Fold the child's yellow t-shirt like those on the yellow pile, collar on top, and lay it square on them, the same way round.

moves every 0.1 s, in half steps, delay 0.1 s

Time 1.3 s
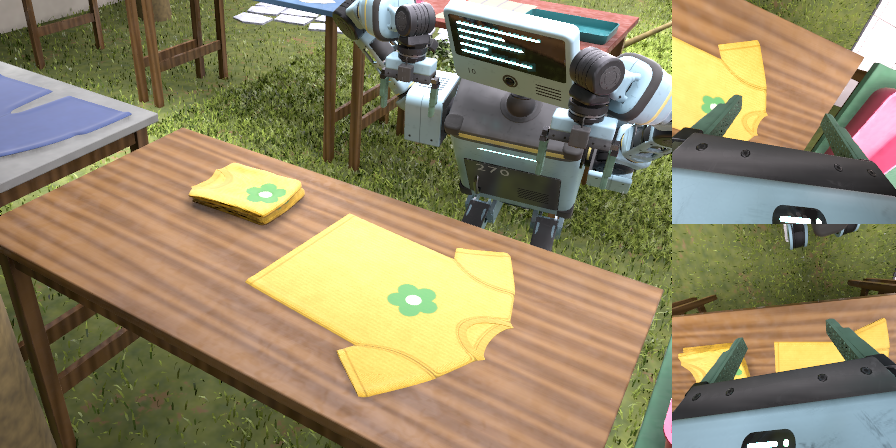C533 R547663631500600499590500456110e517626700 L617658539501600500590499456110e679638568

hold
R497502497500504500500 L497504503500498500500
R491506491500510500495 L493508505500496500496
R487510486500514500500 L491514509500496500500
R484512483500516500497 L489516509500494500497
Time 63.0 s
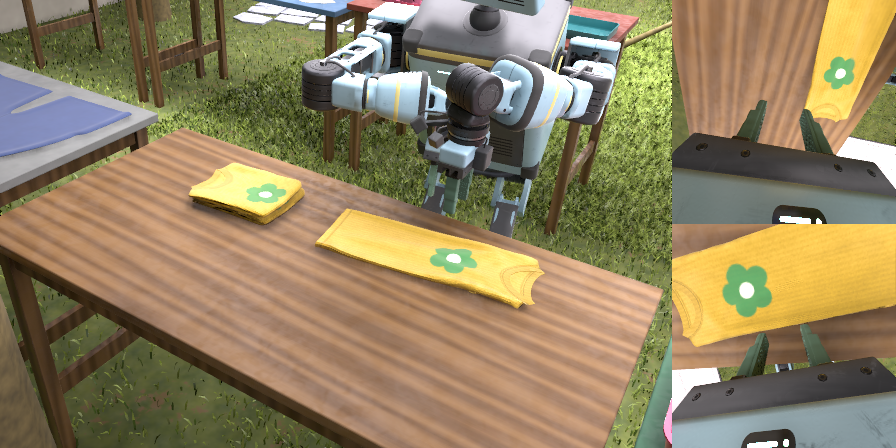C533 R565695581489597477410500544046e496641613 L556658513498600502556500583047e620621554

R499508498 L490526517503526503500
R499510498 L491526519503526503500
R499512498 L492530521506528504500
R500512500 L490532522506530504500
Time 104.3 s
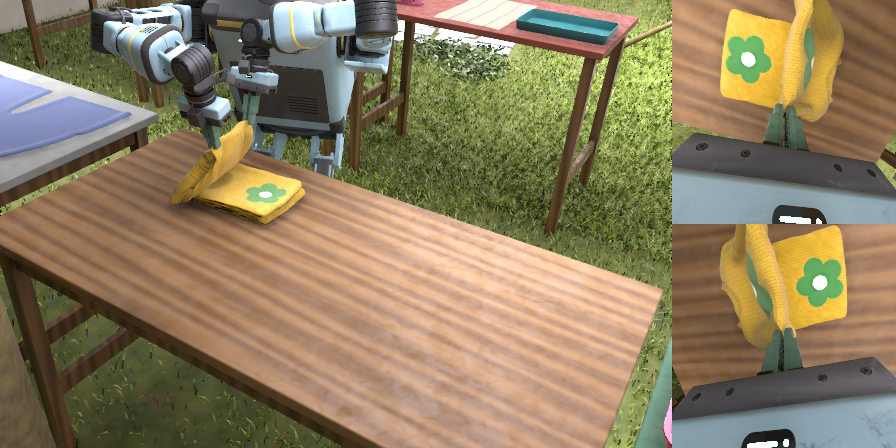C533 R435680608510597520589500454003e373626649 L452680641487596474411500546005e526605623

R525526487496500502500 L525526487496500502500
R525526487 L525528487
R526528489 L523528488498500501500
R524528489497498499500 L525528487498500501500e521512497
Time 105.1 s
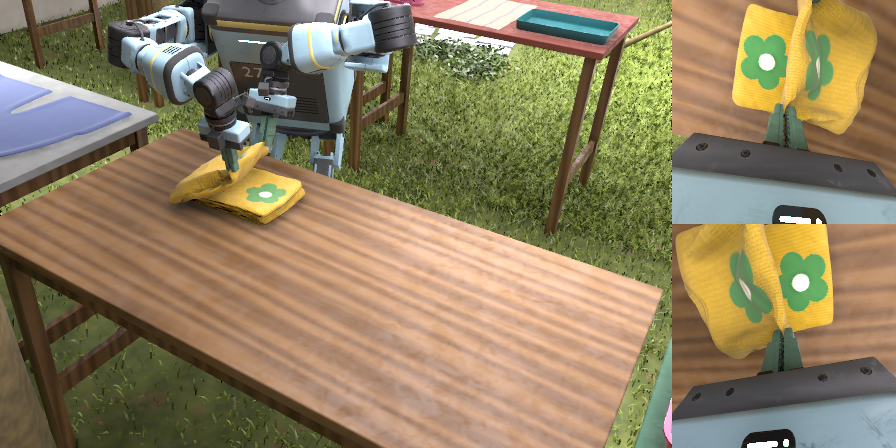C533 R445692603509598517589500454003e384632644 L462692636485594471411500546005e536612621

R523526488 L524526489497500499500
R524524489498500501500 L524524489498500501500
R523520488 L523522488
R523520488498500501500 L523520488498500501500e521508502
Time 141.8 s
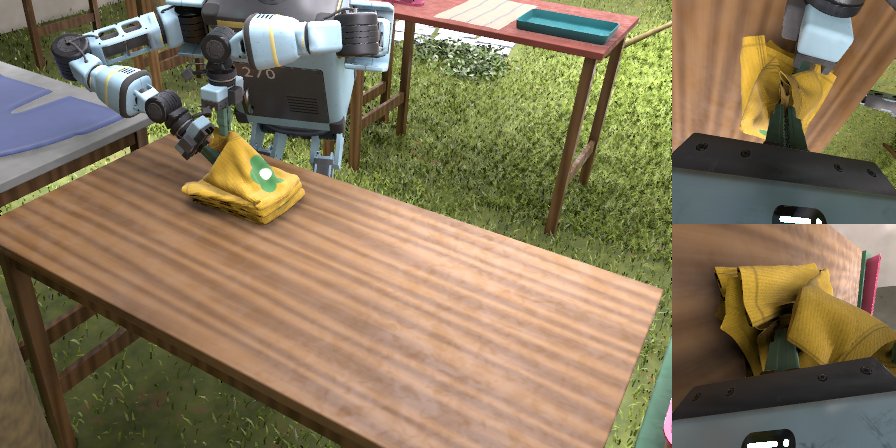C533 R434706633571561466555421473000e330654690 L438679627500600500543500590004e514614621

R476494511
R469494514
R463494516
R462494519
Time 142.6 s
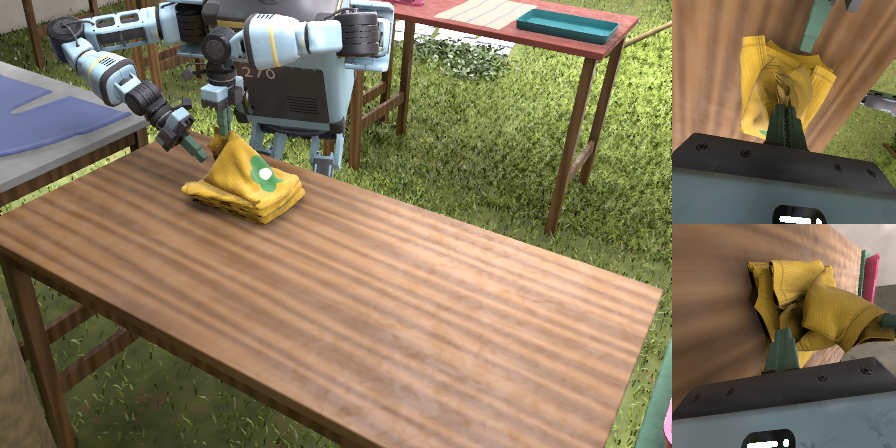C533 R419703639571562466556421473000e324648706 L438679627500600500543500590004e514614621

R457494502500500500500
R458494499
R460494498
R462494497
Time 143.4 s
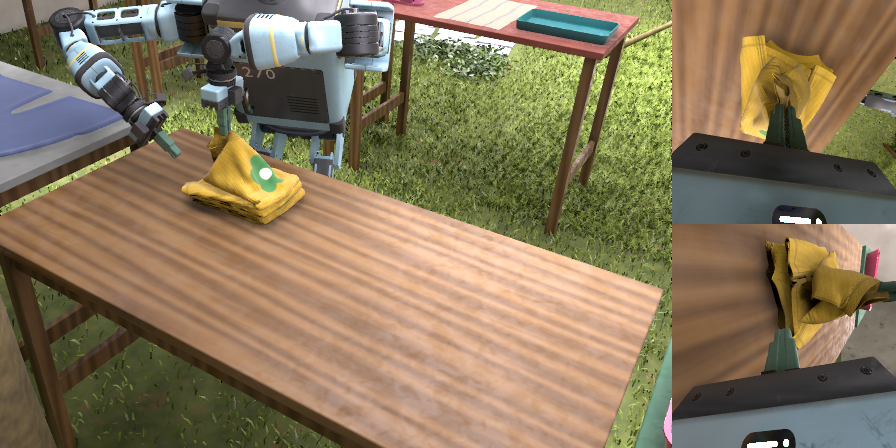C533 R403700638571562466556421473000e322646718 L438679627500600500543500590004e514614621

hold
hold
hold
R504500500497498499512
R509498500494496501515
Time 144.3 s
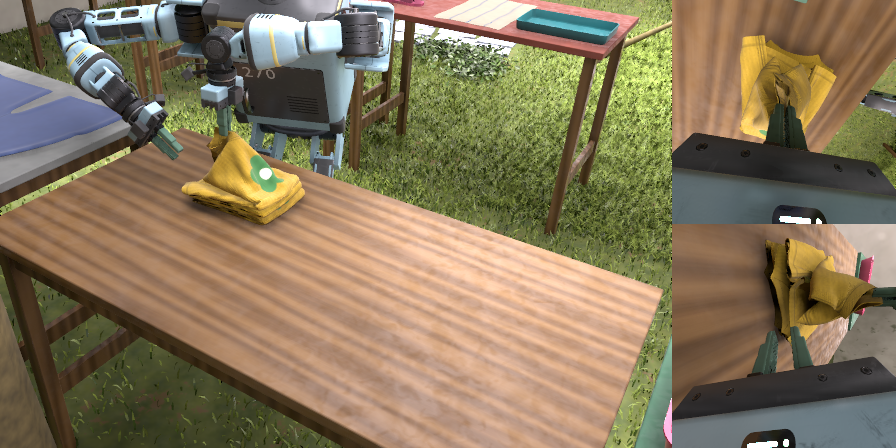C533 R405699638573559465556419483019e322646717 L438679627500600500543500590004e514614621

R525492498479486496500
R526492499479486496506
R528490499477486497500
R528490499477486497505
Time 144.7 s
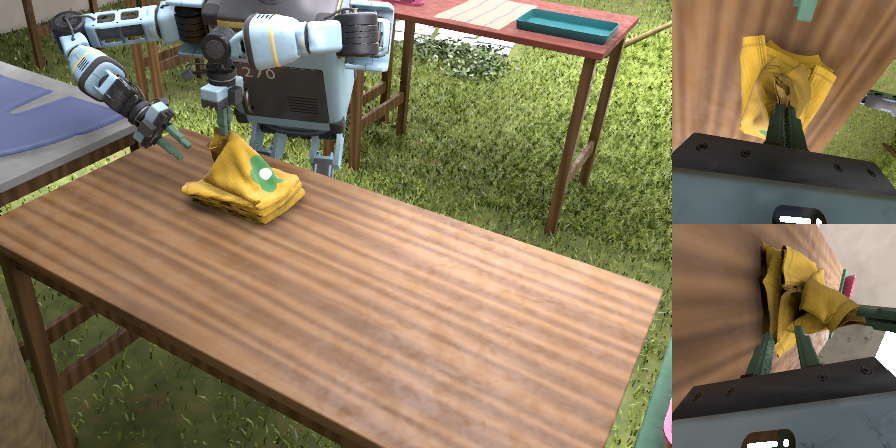C533 R411698638578551464555417502030e322649715 L438679627500600500543500590004e514614621

R526492499479486498500
R524494500481486497500
R522492499484488498504e506536499
R519494498486490498500e509556509
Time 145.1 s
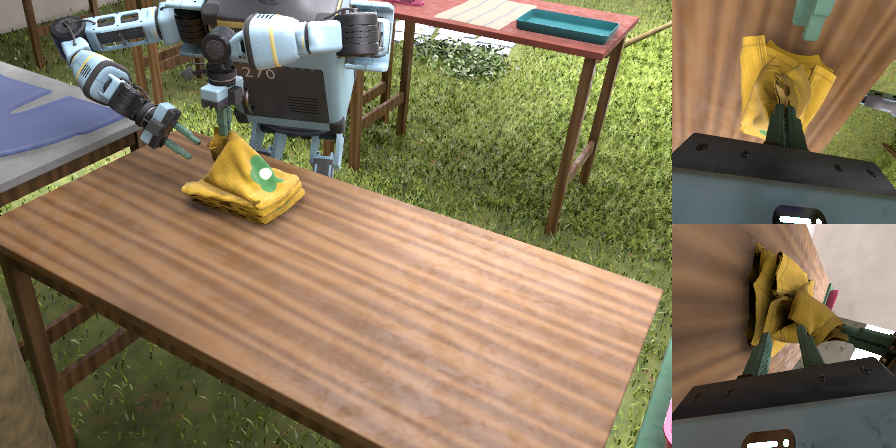C533 R417696638583545465553418520039e323653714 L438679627500600500543500590004e514614621

R516496502486492498503e513564514
R518494501486490498500e516568512
R517494499487490499500e521572513
R512496497488494499500e524568514
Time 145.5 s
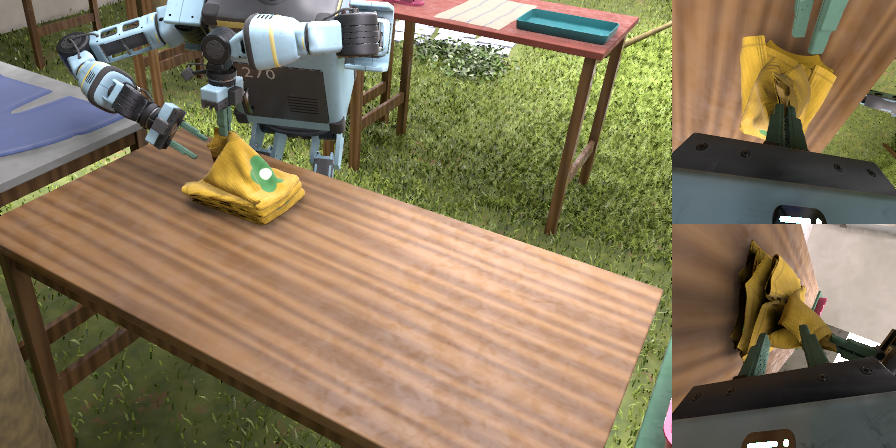C533 R421695638586540467550420533042e327668716 L438679627500600500543500590004e515614621

R508496499490496498500e522556514
Re515534509
R502500499498500501503
hold
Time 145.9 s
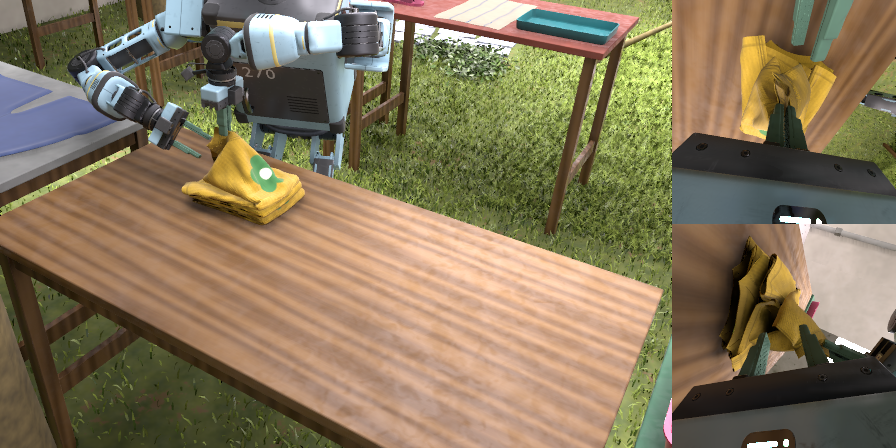C533 R422694637587537467548421538042e330676718 L438679627500600500543500590004e514614621

R500500500
hold
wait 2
R505502498
R511504495
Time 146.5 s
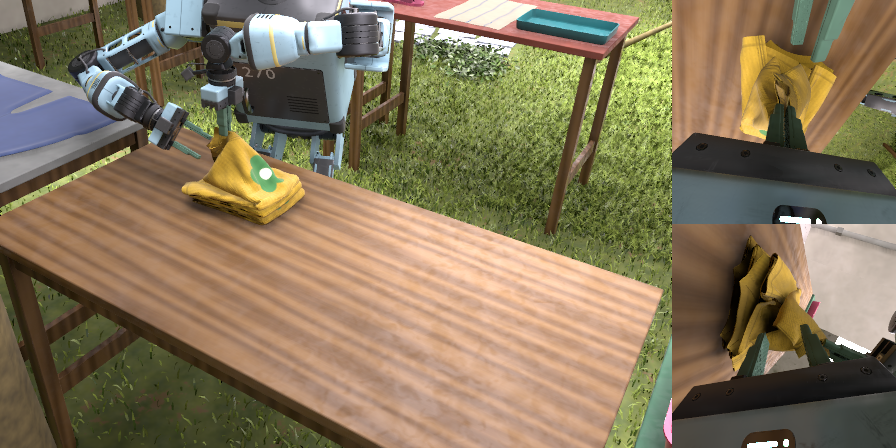C533 R422694637587538467549421538045e330676718 L438679627500600500543500590004e514614621

R517508495
R523510492
R526512490
R528514490
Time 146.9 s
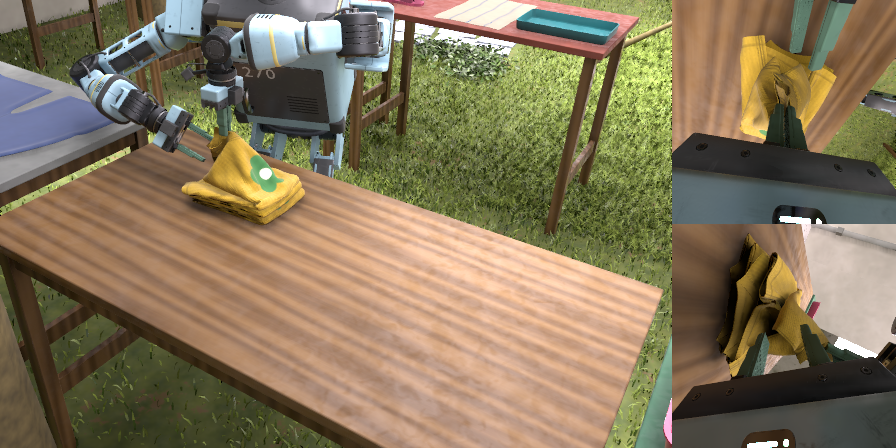C533 R427696636587538467549421538045e332680714 L438679627500600500543500590004e514614621

R526514490
R524510489
R518508492
R513506494
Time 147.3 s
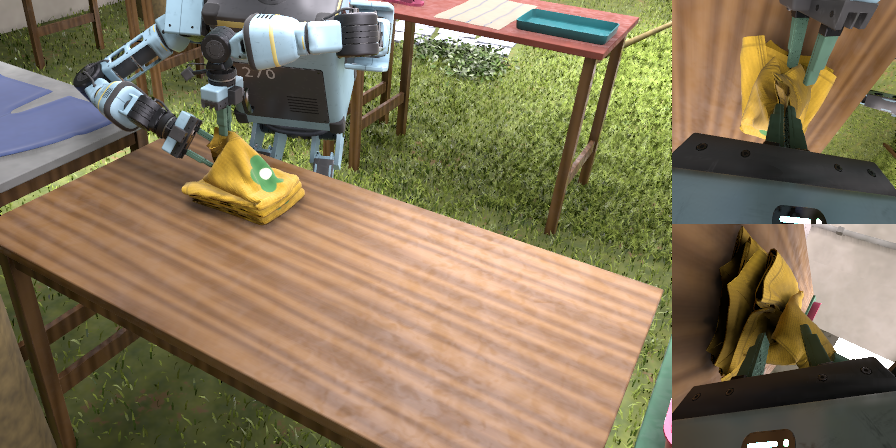C533 R432699634587538467549421538045e335684711 L438679627500600500543500590004e514614621

R506504499
hold
hold
R500500500499500498460
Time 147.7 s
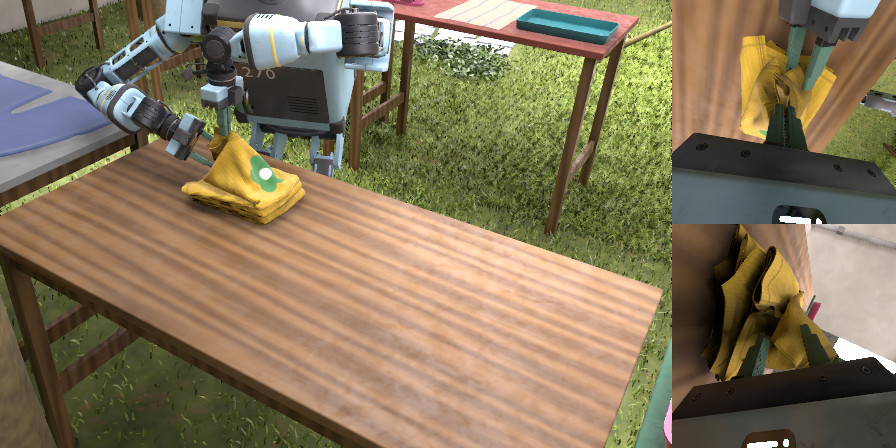C533 R433699633587538467549421538045e336684710 L438679627500600500543500590004e514614621

R500500500499500498490
R500500500500500500460
R500500500500500500490
R500500500500498500490
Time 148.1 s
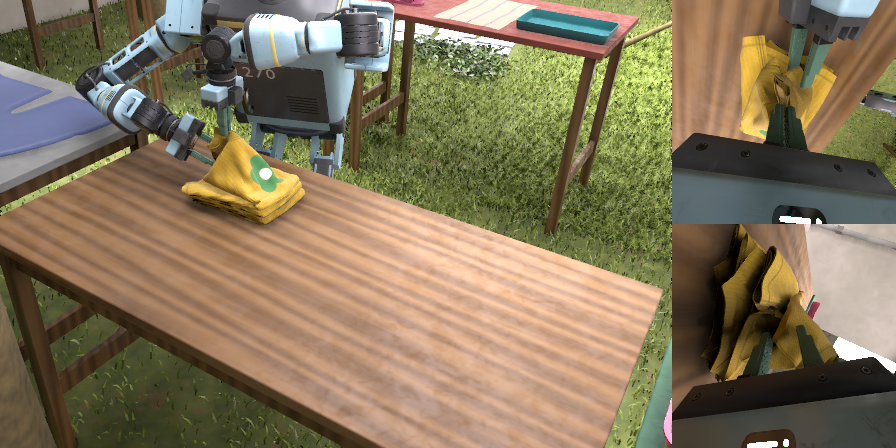C533 R433699633587537467548421539021e336685710 L438679627500600500543500590004e514614621

R500500500500500500492
R500500500500500500490
R500502500500500500495
hold
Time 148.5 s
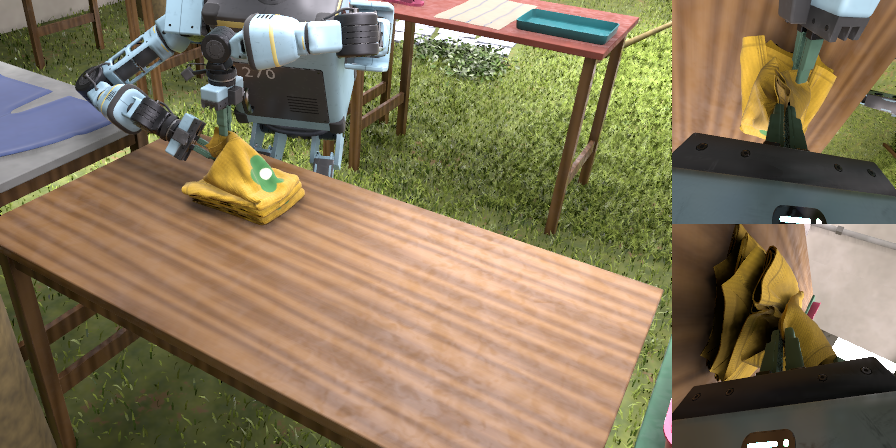C533 R433699633587537468548421539010e336685710 L438679627500600500543500590004e514614621

hold
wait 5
R501498502502500499500 L501500502
R502498504504502498500
R501498506504504498500 L499502503
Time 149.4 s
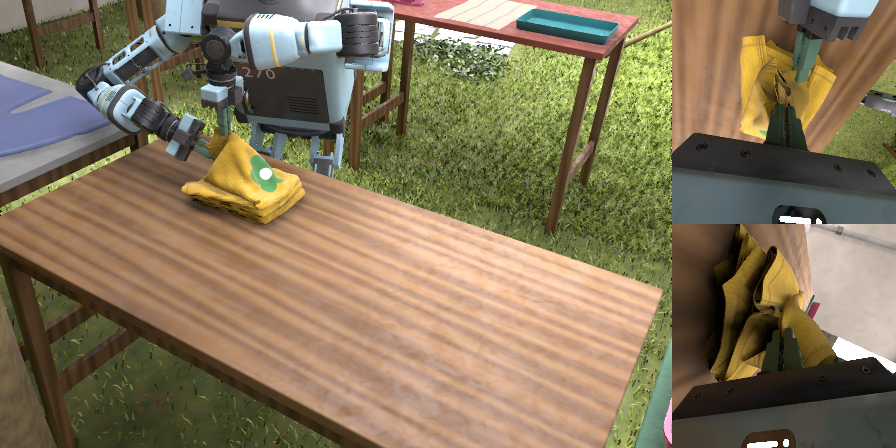C533 R433699633587537468548421538004e336685710 L438679627500600500543500590004e515614621

R501500508505504498500 L499502503
R501498508508504499500 L500504504
R504498509508504499500 L500504504502498499500
R505496511507506497500 L500504504
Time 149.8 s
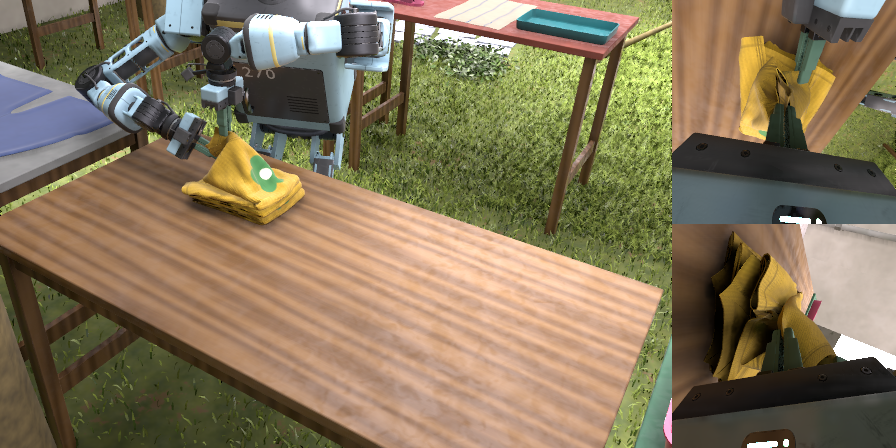C533 R434699635587537467548419533003e335684711 L438680628500600500543500590004e514615621

R504498514509508496500 L498504505
R505498515511508495500 L499506507
R507498516511506495500 L499508507
R507498516511506495500 L499508507
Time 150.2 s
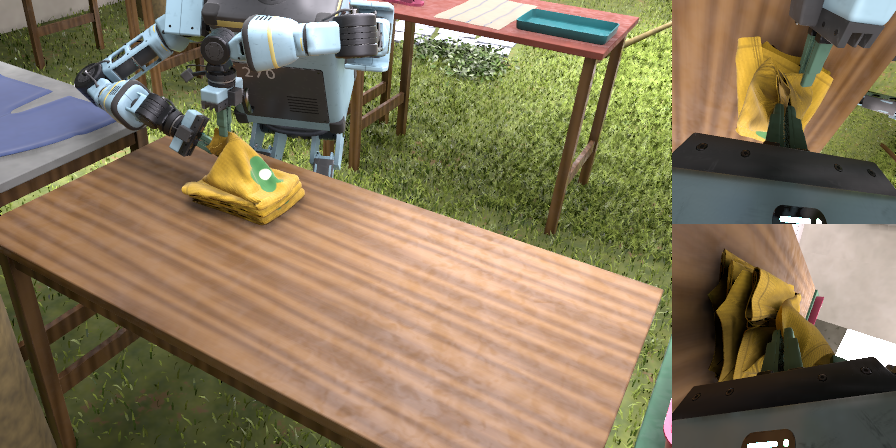C533 R435698638586537464547415524003e334683714 L437681629500600500543500590004e514615621

R505500515511508495500 L499506507
R505500517511508495500 L500506509
R507500516510508493500 L500508509
R507502516510508493500 L499510507
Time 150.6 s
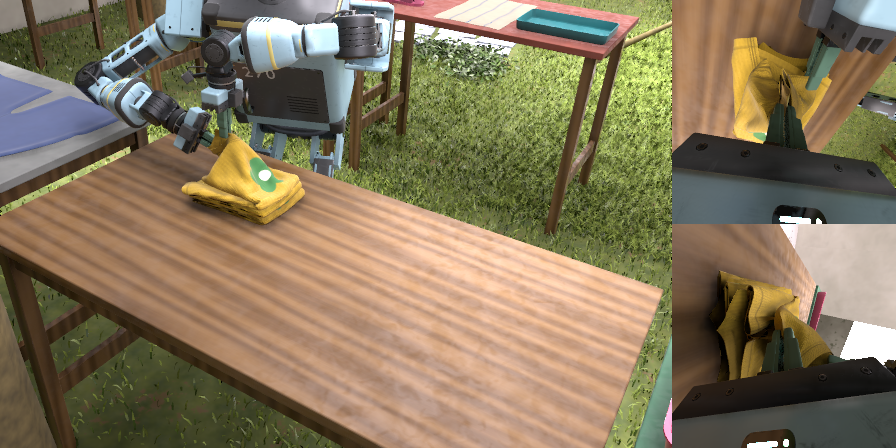C533 R436698642585537463545412515003e334683716 L437682631500600500543500590004e513616621

R505502517511506495500 L497508508
R505502515511506495500 L497508508
R506502515511506495500 L499508507
R506504515509506496500 L501508506
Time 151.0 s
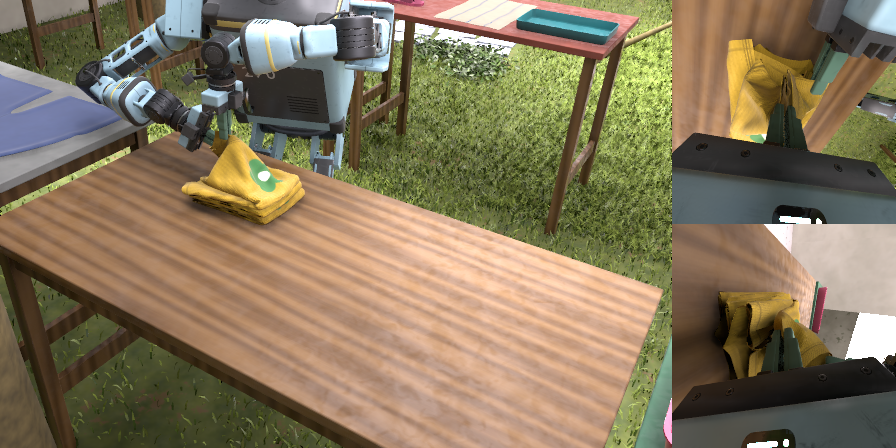C533 R438699645585536461541409505003e334684719 L437684632500600500543500590004e512616620

R506504513507504497500 L499508507
R505504511505504498500 L499506507
R504504509505504498500 L499506507
R503502507505502496500 L500504504
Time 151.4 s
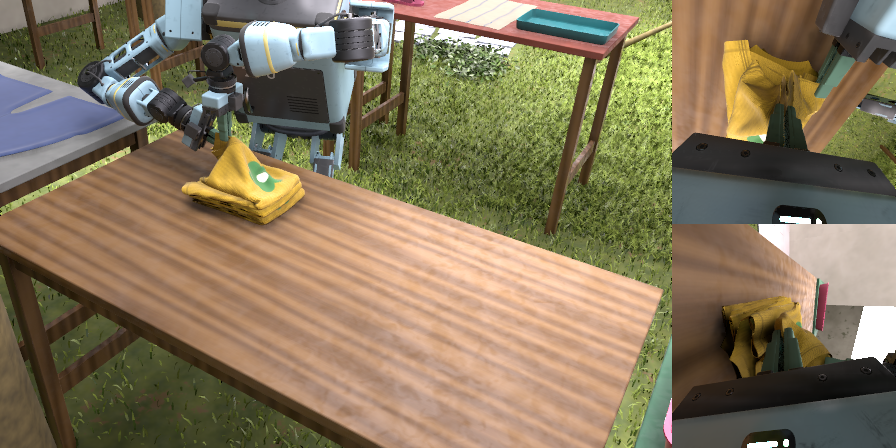C533 R439700648584536460539408499003e334685721 L437686634500600500543500590004e512617620

L501504502
R501502502502500499500 L500502500
hold
hold
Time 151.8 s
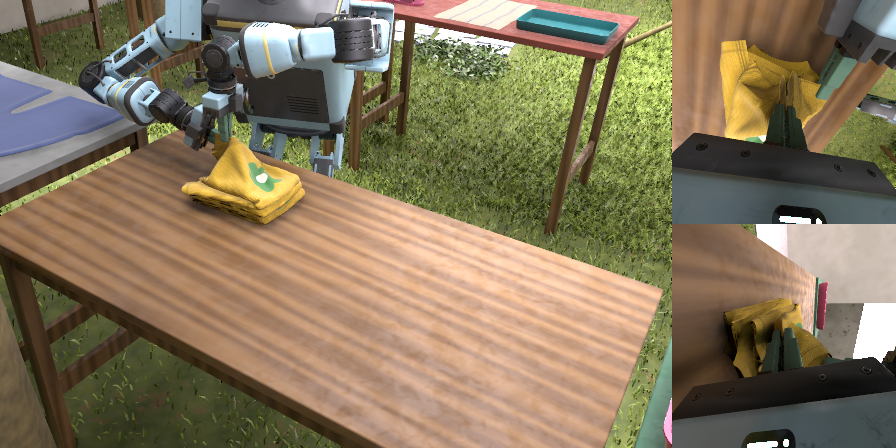C533 R439700649585536460538407497003e335685721 L437687634500600500543500590004e512617620

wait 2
R501500502502502499500 L501500502
R501502502 L502502505
R499504503504502498500 L501504508
R500506504505502498500 L502504510
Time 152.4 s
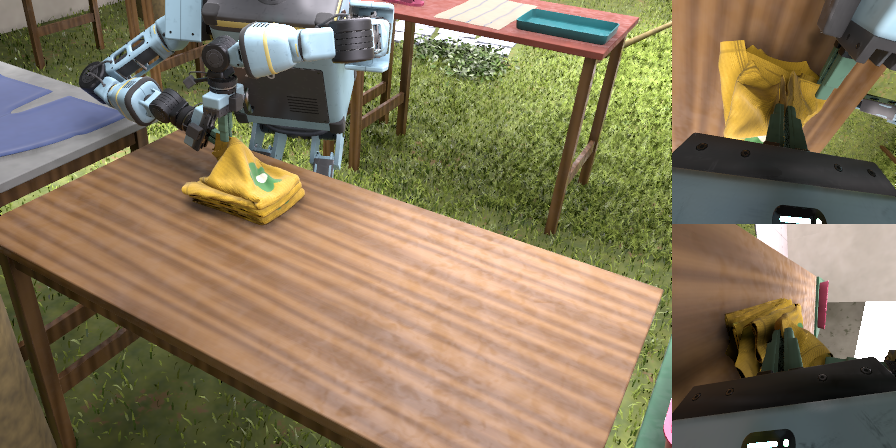C533 R439700649584536460537407495003e335685722 L437687635500600500543500590004e512617620

R500508504507502497500 L503504512
R502508505507504497500 L506506513
R501508506507504497500 L506506513
R501508506507504497500 L504506514
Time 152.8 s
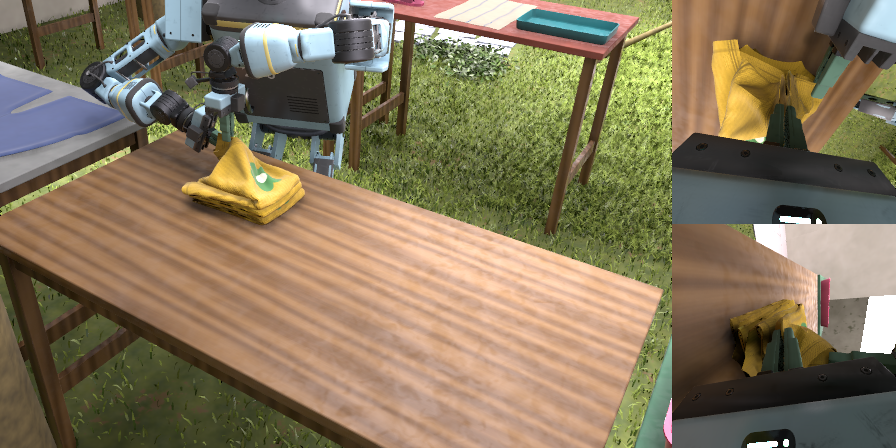C533 R440702650584536460535407489003e335686723 L438688638500600500543500590004e512617620

R500508504505504498500 L503506512500502500500
R502506504505502498500 L502506510
R502504504504502498500 L503504507
R501502502504502498511 L502502505
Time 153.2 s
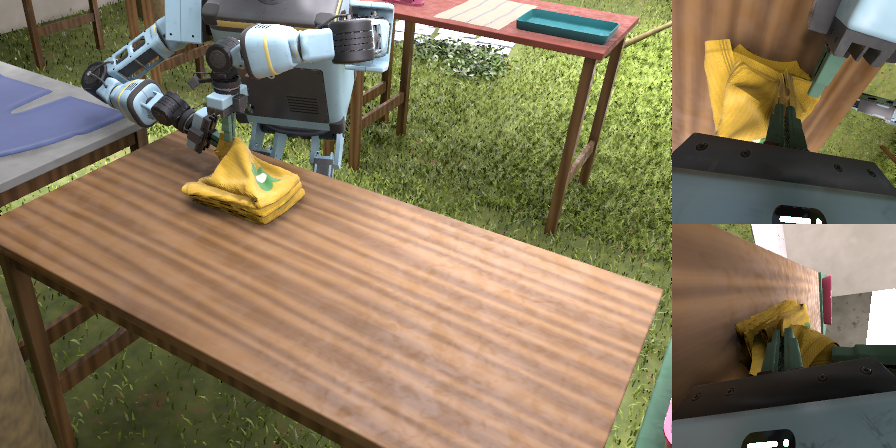C533 R440704651584536459533407485003e335686725 L439689640500600500543500590004e512618620

R500498500 L502500504
R502494499500500500510
R504490498
R504490498
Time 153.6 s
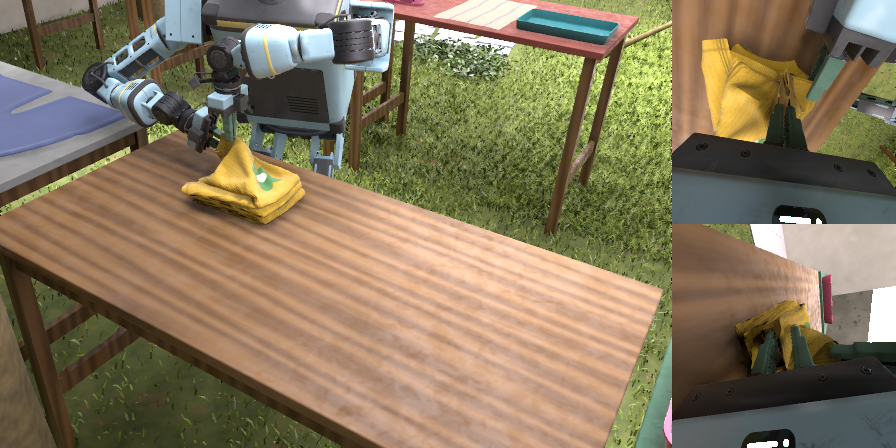C533 R440702651584536459532407484020e336687724 L439689641500600500543500590004e512618620

hold
R500498500
R496500502
R493500503
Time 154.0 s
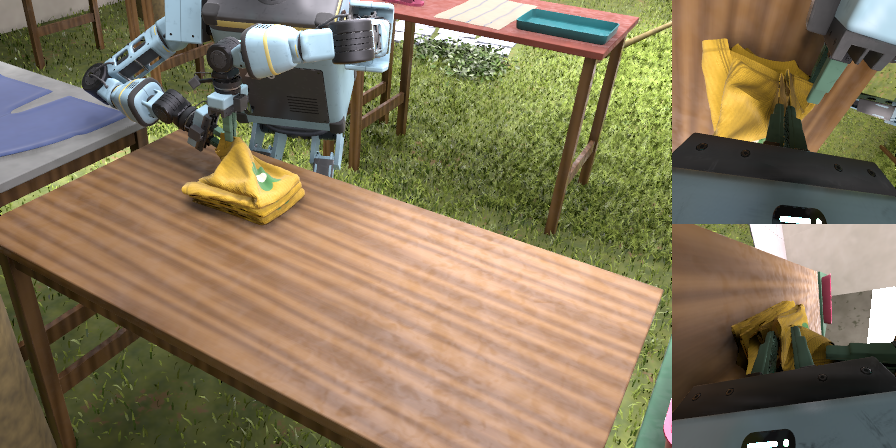C533 R440702651584536459532407484020e336686724 L439689641500600500543500590004e512618620

R489498505
R485498506
R483498510
R481498511
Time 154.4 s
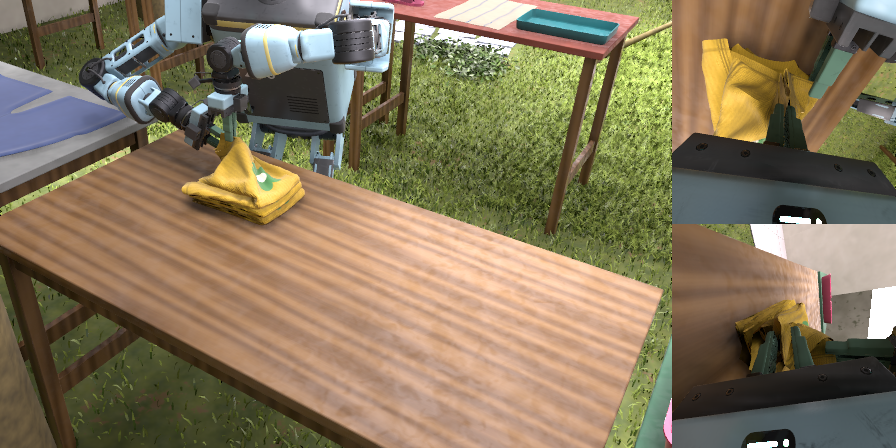C533 R437701653584536459533407484020e333682726 L439689641500600500543500590004e512618620

R478496510
R478496510
R479496512
R480498509500500500503
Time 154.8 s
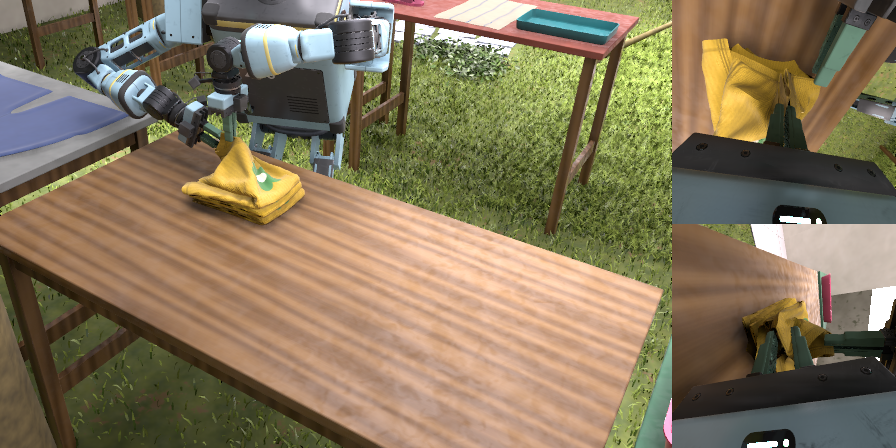C533 R432700655584536459533407484020e329675729 L439689641500600500543500590004e512618620

R479496503
R476496495500502500500
R471496484500506500500e489470500
R469498474500506500505
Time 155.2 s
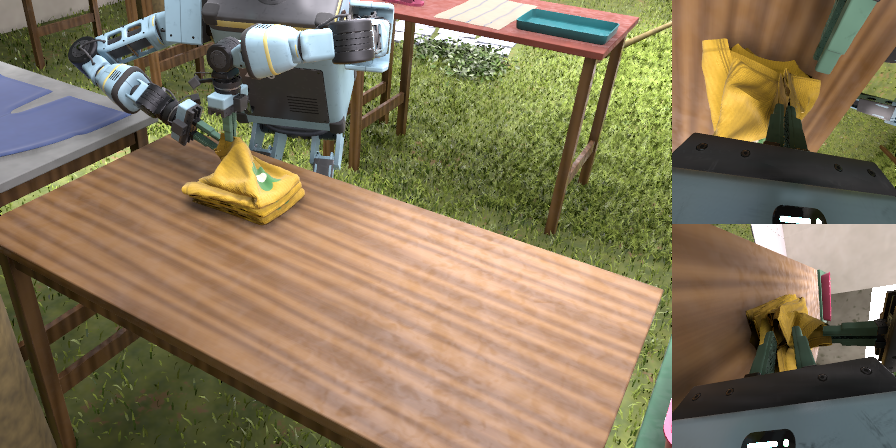C533 R427700654583536458532407484023e326668730 L439689641500600500543500590004e512618620

R472498466500508500500
R476500467500508500503
R484500468500508500500
R486500469500510500500
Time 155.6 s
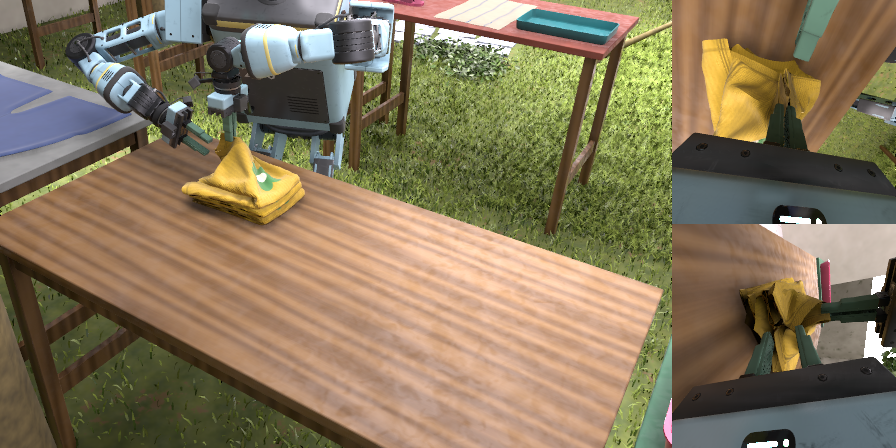C533 R422699647581536453531407482031e326668729 L439689641500600500543500590004e512618620

R490500472501510502500
R492502473501508502504
R496502476501508502500
R497502479500508500500
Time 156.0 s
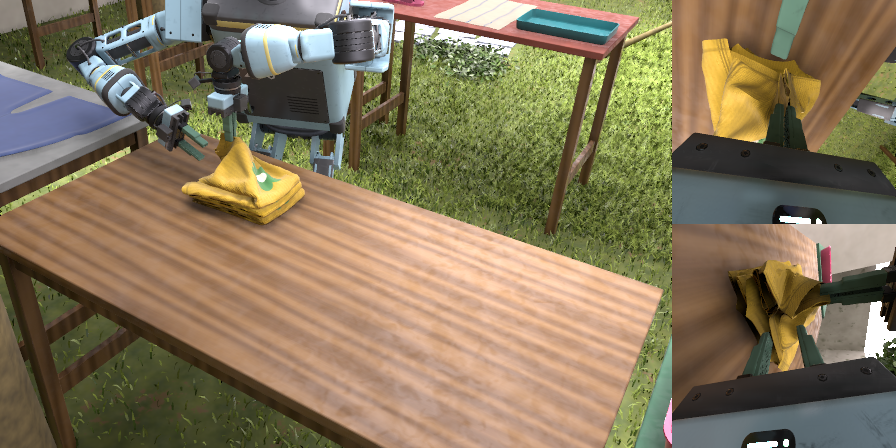C533 R420700641577537448531407479035e327670727 L439689641500600500543500590004e512618620

R498502486500506500500
R497502488
hold
R501500497
